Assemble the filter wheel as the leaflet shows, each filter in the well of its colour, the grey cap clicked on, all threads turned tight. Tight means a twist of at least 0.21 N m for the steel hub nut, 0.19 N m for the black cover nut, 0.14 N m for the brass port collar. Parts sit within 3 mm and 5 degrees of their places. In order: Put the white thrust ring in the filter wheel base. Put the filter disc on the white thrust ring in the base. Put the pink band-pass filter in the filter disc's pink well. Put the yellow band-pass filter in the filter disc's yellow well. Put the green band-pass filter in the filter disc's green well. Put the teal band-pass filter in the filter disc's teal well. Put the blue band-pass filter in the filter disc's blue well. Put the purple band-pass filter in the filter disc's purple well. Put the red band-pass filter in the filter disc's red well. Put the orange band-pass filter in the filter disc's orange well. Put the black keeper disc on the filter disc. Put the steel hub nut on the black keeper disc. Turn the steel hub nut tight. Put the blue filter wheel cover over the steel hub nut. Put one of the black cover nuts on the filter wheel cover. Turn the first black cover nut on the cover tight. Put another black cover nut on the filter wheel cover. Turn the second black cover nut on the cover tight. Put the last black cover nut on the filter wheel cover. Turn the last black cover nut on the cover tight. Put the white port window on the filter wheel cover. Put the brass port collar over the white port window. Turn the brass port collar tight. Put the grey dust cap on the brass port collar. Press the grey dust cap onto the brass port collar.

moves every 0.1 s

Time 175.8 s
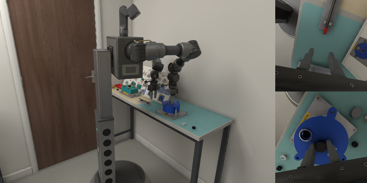C518 R572639598500600500506500600029e591528558 L537643635500600500575500567039e542546689

R499505500
R500505500
R500505500
R500504500
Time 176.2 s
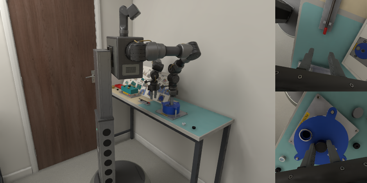C518 R572642598500600500506500600029e591530558 L537643635500600500575500567039e542546689

R499504500
R499503500
hold
hold
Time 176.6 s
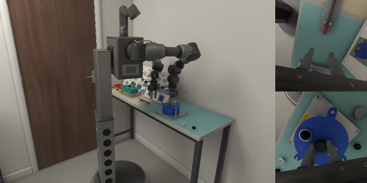C518 R572643598500600500506500600029e591531558 L537643635500600500575500567039e542546689

hold
R500499500500500500510
R500498500500500500505 L501499500
R500490500 L509500499
R501482497500501500500 L519500498
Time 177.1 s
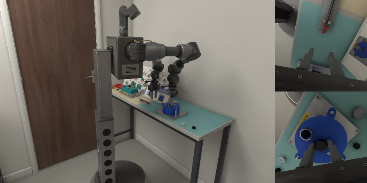C518 R572641598500600500506500600034e591530558 L539643634500600500575500567039e542546689

R506480487500506500500 L534500496
R511485474500512500505e509490470 L545500494
R517494461500517500500e512501455 L553500493
R521501453500519500500e513513442 L555500492
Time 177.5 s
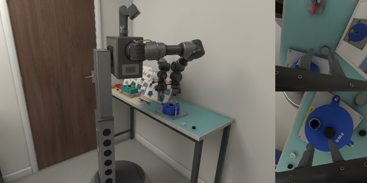C518 R576636588501600500522500597039e594526548 L557643633499600500575501567039e544544685

R523506449500520500500 L555500493
R523507449500520500500 L554500493
R522506450500520500500 L553500494
R521506451500521500500 L553501494
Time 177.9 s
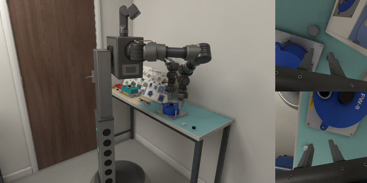C518 R586639568500600500548500588039e597530525 L578643630499600500575501567039e548544675

R522506450500521500500e494513441 L549504494
R522507450500520500500 L542509494
R522507449500520500500 L528514496
R522507451500520500500e487508452 L514516498
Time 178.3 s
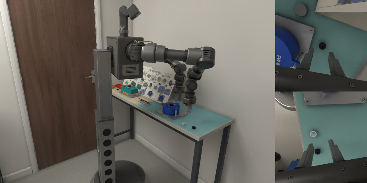C518 R595642549500600500570500571039e594534503 L592647628499600500575501567039e550546662

R521509453500520500500e485512455 L504512501
R518512458499519500500e486514464
R513516470499514500500
R507518484500508500500
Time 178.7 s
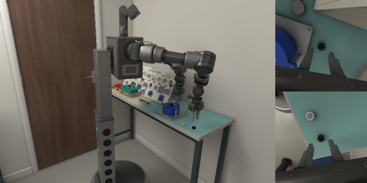C518 R601647534500600500584500554039e589539489 L593649629500600500575500567039e550549660

R503513495
hold
hold
hold
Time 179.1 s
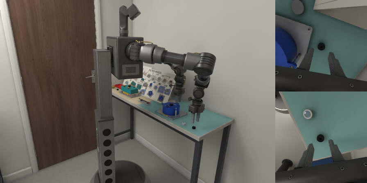C518 R602649534500600500585500553039e589541488 L593649629500600500575500567039e550549660

R499500500500501500500
hold
R500500500
hold
hold
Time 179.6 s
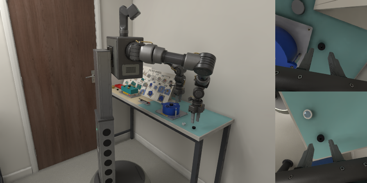C518 R602649534500600500585500552039e589541488 L593649629500600500575500567039e550549660

hold
R499499501
hold
hold
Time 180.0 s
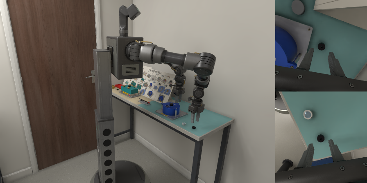C518 R602649534500600500585500552039e589541488 L593649629500600500575500567039e550549660

hold
L499507501
L499515501
L499523501
L500524501e498514489
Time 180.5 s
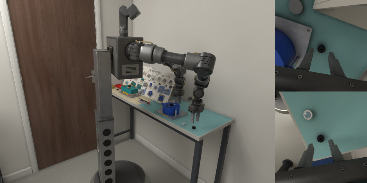C518 R602649534500600500585500552039e589541488 L593654629500600500575500567039e550552658

L500522501
L500517500
L499509500
hold
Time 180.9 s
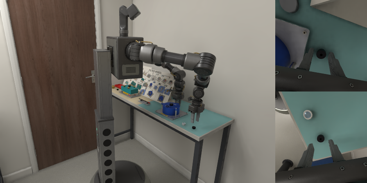C518 R602649534500600500585500552039e589541488 L593661629500600500575501567039e549557655

L500500501
L500500501500500500478
hold
L500500500
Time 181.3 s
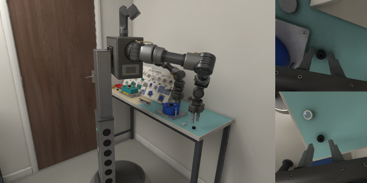C518 R602649534500600500585500552039e589541488 L593661629500600500575500567037e549557655

hold
hold
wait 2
L500500500500500499490
hold
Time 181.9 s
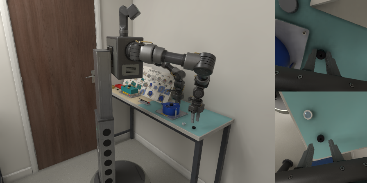C518 R602649534500600500585500552039e589541488 L593661629500600500575500567024e549557655

L500500500500500500500
hold
hold
hold
hold
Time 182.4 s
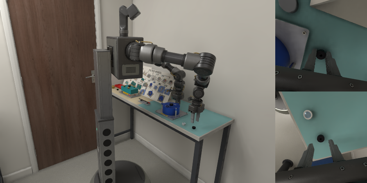C518 R602649534500600500585500552039e589541488 L593661629500600500575500567024e549557655

L500489500500499500500
L500477500500497500500
L500460499500493500500
L498451497500488500500
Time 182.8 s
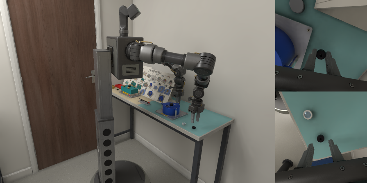C518 R602649534500600500585500552039e589541488 L593651629500600500570500571024e550551659

L498451494500487500500
L497461489500488501500
L495476480500489501500
L493486470500489500500
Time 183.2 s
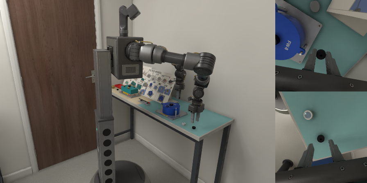C518 R601649534500600500585500552039e589541488 L591637623500600500558500582024e551543662

L491492464500489500500e504497477
L491494462500490500500
L493500472500493500500
L496507485
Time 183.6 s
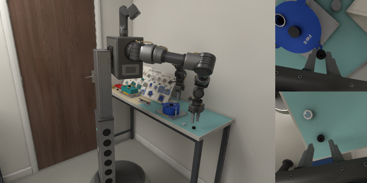C518 R601649534500600500585500552039e589541488 L589636611500600500548500588024e552542653

hold
L500504501
hold
hold
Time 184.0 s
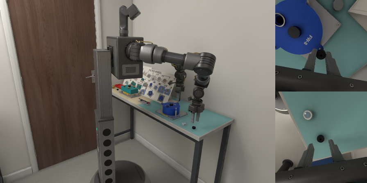C518 R602649534500600500585500552039e589541488 L589638611500600500548500588024e552544652

hold
L499500499
L499502499
L499504499
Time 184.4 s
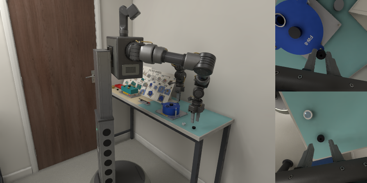C518 R602649534500600500585500552039e589541488 L588638610500600500548500588024e552544652

L499505500
L499506500
L499506500
L500506500
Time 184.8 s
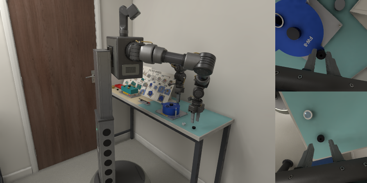C518 R602649534500600500585500552039e589541488 L588641610500600500548500588024e552546652

L500506500
L500505500
hold
hold
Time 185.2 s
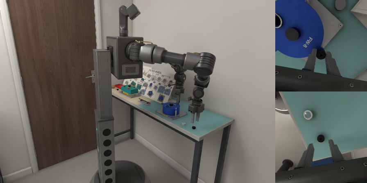C518 R601649534500600500585500552039e589541488 L588642610500600500548500588024e551547651

L500501500500523500500
L500501500500546500500
L500501500500560500500e503484494
L500501500500562500500
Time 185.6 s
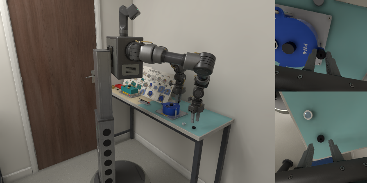C518 R601649534500600500585500552039e589541488 L588642610500600500588500547024e552543650

L500501500500562500500
L500501500500561500500e501495497
L499501499500562500500e500498498
L499501499500562500500e500502499
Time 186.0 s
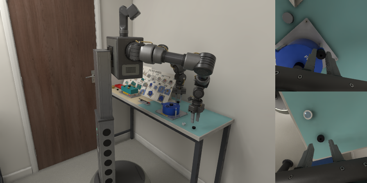C518 R602649534500600500585500552039e589541488 L588642610500600500594500467024e553540649

L499501499500562500500e499499499
L499501499500562500500e499501500
L499501500500562500500e499501501
L498500500500562500500e500501501
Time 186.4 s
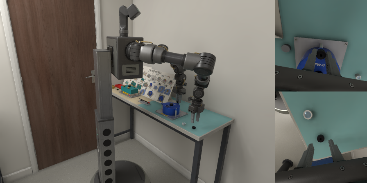C518 R602649534500600500585500552039e589541488 L589642610500600500540500408024e553540648

L498500500500562500500e500499500
L498500500500562500500e500499500
L498500500500562500500e500503501
L498500500500559500500e500503501
